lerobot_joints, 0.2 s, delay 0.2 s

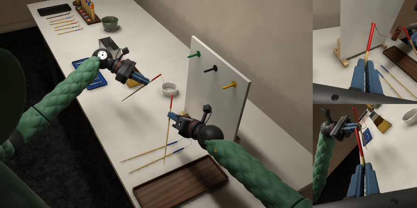R joints 56 46 -77 108 -90 10 9, 781 -14 217, 42 87 -24, 66 -48 -58, 5. L joints 36 26 -20 83 94 -74 119, 906 171 230, 18 -91 -37, -98 -20 0, 4. Torso joints 803. Camera -23 -352 1044, 67 34 -66, 46 -89 2
{"right_j1.pos": 55.8, "right_j2.pos": 46.2, "right_j3.pos": -77.2, "right_j4.pos": 107.6, "right_j5.pos": -90.1, "right_j6.pos": 10.0, "right_j7.pos": 9.3, "right_grip.pos": 4, "left_j1.pos": 36.2, "left_j2.pos": 26.1, "left_j3.pos": -20.3, "left_j4.pos": 82.8, "left_j5.pos": 94.0, "left_j6.pos": -73.9, "left_j7.pos": 118.7, "left_grip.pos": 4, "t1.pos": 802.8}

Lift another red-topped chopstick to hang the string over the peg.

{"right_j1.pos": 40.2, "right_j2.pos": 46.1, "right_j3.pos": -61.7, "right_j4.pos": 110.9, "right_j5.pos": -75.8, "right_j6.pos": 2.9, "right_j7.pos": -23.3, "right_grip.pos": 0, "left_j1.pos": 31.0, "left_j2.pos": 22.8, "left_j3.pos": -16.5, "left_j4.pos": 88.9, "left_j5.pos": 97.5, "left_j6.pos": -68.4, "left_j7.pos": 120.1, "left_grip.pos": 0, "t1.pos": 804.7}
